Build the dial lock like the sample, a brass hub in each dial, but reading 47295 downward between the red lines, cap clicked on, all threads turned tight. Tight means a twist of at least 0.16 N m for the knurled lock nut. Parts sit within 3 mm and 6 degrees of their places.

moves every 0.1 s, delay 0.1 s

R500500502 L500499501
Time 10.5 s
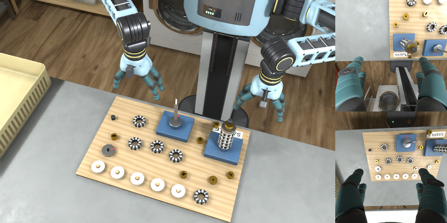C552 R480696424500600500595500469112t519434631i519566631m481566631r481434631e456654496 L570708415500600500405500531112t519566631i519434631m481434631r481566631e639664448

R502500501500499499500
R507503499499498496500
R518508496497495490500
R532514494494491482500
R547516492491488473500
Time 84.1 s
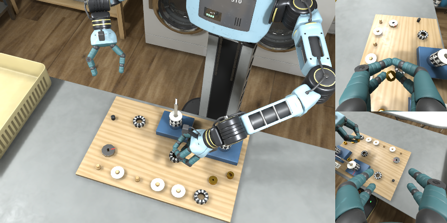C552 R451711454511575435401500483071t519456631i519544631m481544631r481456631e440710555 L511741398436576514522501598000t519507627i519496625m481483630r481516630e614693427

L495452539501525500500t500509503i500487504m500502499r500498499
L495455543500525500500t500508503
L495459547501524500500t500499499i500501499m500513495r500487495
L495463550500524500500t500489495i500516492m500523490r500477489
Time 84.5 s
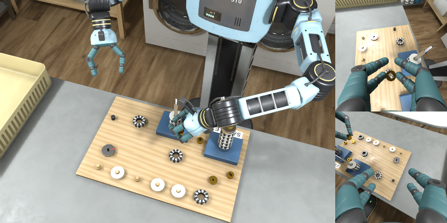C552 R451711454511575435401500483071t519456631i519544631m481544631r481456631e440710555 L509725412443576531549501587013t519515630i519486629m481482630r481518631e611688427

L496470554501524500500t500484493i500523488m500528486r500472486
R501499501 L496477554500524500500t500489495i500517491e482489500
L498486550501521500500t500495498i500508496m500524489r500476489
L499494541501516500500t500502501i500499501m500515494r500485494
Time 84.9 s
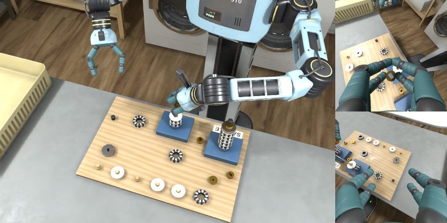C552 R451711454511575435401500483071t519456631i519544631m481544631r481456631e440710555 L507716430454576546571501570000t519507626i519496625m481483630r481516630e606685426

L501500528501511500500t500508504i500490505m500505499r500495499
L501503516t500509504i500488505m500502500r500498500
L501504508500503500500t500504502i500494503m500507498r500493498
L501505503t500493496i500510495m500519492r500481492
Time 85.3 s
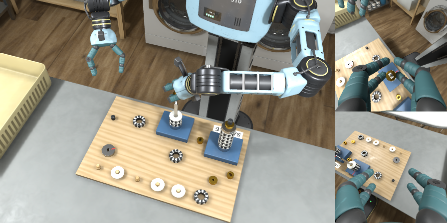C552 R451711454511575435401500483071t519456631i519544631m481544631r481456631e440710555 L507716439460576552579500561011t519515630i519488629m481482631r481518631e603684426

L502504501t500484492i500522487m500529485r500471485
L502503500i500520488
L502502500t500492496i500512493
Lt500498500i500503499m500519492r500480492
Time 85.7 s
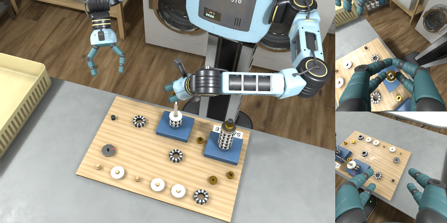C552 R451711454511575435401500483071t519456631i519544631m481544631r481456631e440710555 L507717439461576552580500561000t519507626i519496624m481483630r481516630e603685426

Lt500505502i500494503m500510496r500490496
L501500501t500510504i500487505m500502499r500498499
hold
Lt500499499i500501499m500513495r500487495
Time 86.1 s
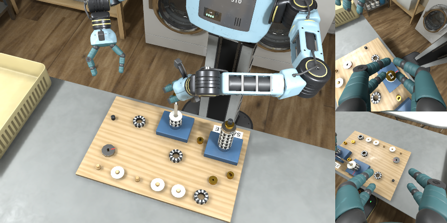C552 R451711454511575435401500483071t519456631i519544631m481544631r481456631e440710555 L507718439460576552580500561008t519514629i519489628m481482630r481518631e603685426

Lt500487494i500517492m500524489r500476489
Lt500483492i500523488m500528486r500471486
Lt500488495i500517491r500472486
Lt500496499i500507497m500522490r500478490
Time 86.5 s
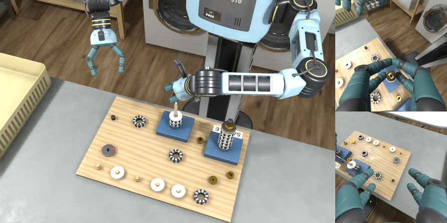C552 R451711454511575435401500483071t519456631i519544631m481544631r481456631e440710555 L506718439460576552580500561000t519507626i519496625m481483630r481516630e603685426

Lt500503501i500497501m500513495r500487495
L502501501t500509503i500488504m500503499r500497499
L502504501t500509503i500488504m500502499r500498499
L502510501t500503501i500496502m500509497r500491497
L502515501t500491497i500512495m500520492r500480492
L502518501t500484493i500523488m500529486r500471486
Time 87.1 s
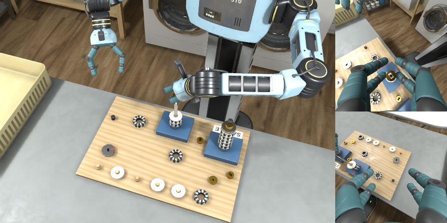C552 R451711454511575435401500483071t519456631i519544631m481544631r481456631e440710555 L507719440460576552580500561013t519515629i519486629m481482630r481518630e603686426

L502519501m500528486r500472486
L501518500t500492496i500512493
L501519501t500499500i500502499m500519492r500481492
L501523500t500505502i500493503m500509497r500491497
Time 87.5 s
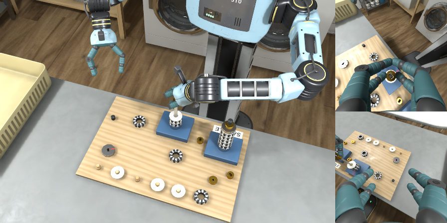C552 R451711454511575435401500483071t519456631i519544631m481544631r481456631e440710555 L507726440460576552580500561000t519507626i519496625m481483630r481516630e604689427

L502530501t500510504i500487505m500502500r500498499
L502534500t500508503
L502533501t500498499i500503499m500514495r500485495
L501526501t500487494i500518491m500525488r500475488
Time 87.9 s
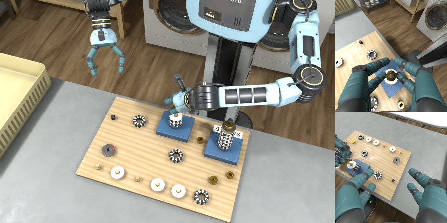C552 R451711454511575435401500483071t519456631i519544631m481544631r481456631e440710555 L507735440460576552580500560012t519515630i519487629m481482631r481518631e604693427

L501518501t500484492i500523488m500529485r500472485
L501510500t500489495i500516491r500473486
Lt500496498i500507496m500523489r500477489
Lt500502501i500498501m500514494r500486495
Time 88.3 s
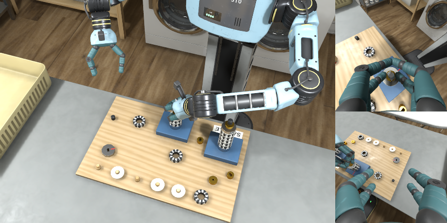C552 R451711454511575435401500483071t519456631i519544631m481544631r481456631e440710555 L507743440461576552580500561000t519507626i519496625m481483630r481516630e603697428

Lt500509504i500488505m500504499r500496499
Lt500509504i500487505m500503499r500498499
Lt500503501i500495502m500509497r500492497
L502499501t500491496i500512494m500520491r500480491
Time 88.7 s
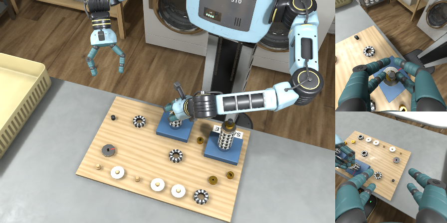C552 R451711454511575435401500483071t519456631i519544631m481544631r481456631e440710555 L507743439460576552580500561010t519514629i519489628m481482631r481517631e603697428

Lt500484492i500523487m500529485r500471485
Li500520490m500528486r500472486
Lt500493497i500511494m500527487r500473487
Lt500500501i500501500m500518493r500482493
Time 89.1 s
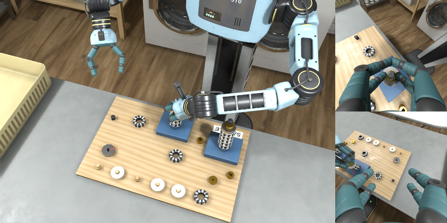C552 R451711454511575435401500483071t519456631i519544631m481544631r481456631e440710555 L507743440460576552580500561000t519507626i519496625m481483630r481516630e603697428

Lt500506503i500492504m500508498r500492498
Rt500499500i500501500r500499500 Lt500509503i500487505m500502499r500498499
R504501498500499500500t500493500i500507500m500506500r500493500 Lt500511503i500485505m500499500r500501500
R507503494 Lt500519503i500478504m500489501r500512501
R514508486500495500500i500505500r500495500 L503497498t500526502i500472502m500478501r500523501
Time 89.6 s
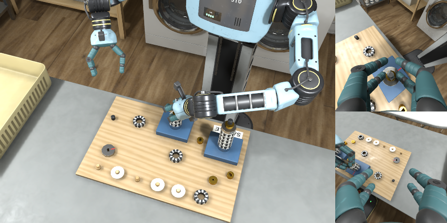C552 R451712454512575435402500482078t519453631i519547631m481546631r481453631e440710555 L507743440460576552580500561018t519518630i519484630m481481631r481518631e603697428

R521512478501491500500 L506493494500499500500t500525501i500474501m500476500r500524500
R529517469501486501500 L514487486500495500500
R537521462501483501500 L523480479500490500500t500507499e529488497
R542524457501481501500 L534473474500485500500r500504500e543485498
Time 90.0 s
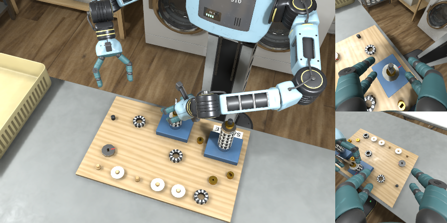C552 R459717446519576438404500471084t519450631i519550631m481550631r481450631e440712547 L509741437459576550578500563071t519544632i519457631m481459631r481541631e605696428

R544525456501480501500 L543468472500482500500t500499500i500499500e552483501
R545526456501480501500 L551466474500481500500t500499500e558484506
R545526457501481501500 L555466476500481500500e559484511
R545527459501482501500 L558467478501482500500e560485517
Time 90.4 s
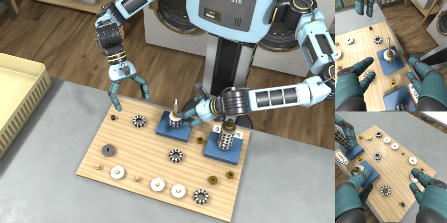C552 R474726431532578446413500450084t519450631i519550631m481550631r481450631e445718530 L524730427449576540562501578072t519544631i519456631m481456631r481544631e622690428

R545528460500482501500 L559468480501483500500e556485521
R546530462500483501500 L561470481501485500500e553485525
R547531464500483501500 L561472483500487500500
R547534467500484501500 L562473482500488499500
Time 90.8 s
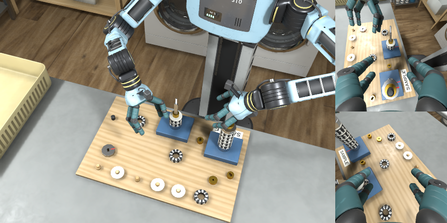C552 R490736417542579455426500432084t519450631i519550631m481550631r481450631e453720514 L544719420441576529545501589072t519544631i519456631m481456631r481544631e643685436

R546536470500484501500 L563475482500489499500
R542537476500486501500 L563476481501491499500
R536535482500488501500 L563478480501492500500
R526529490500491500500 L561480480501493500500
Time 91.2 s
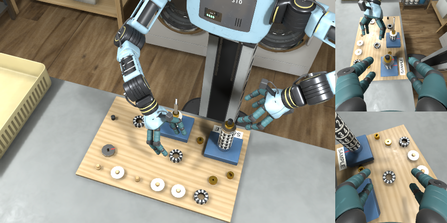C552 R506748407548580464440500420084t519450631i519550631m481550631r481450631e464721502 L566711413438576521533501595072t519544631i519456631m481456631r481544631e658682447

R515522496 L559482481500495499500
R507515499499498500500 L550485485500497499500
R502512501 L537489490500498499500
R500509501 L522493495
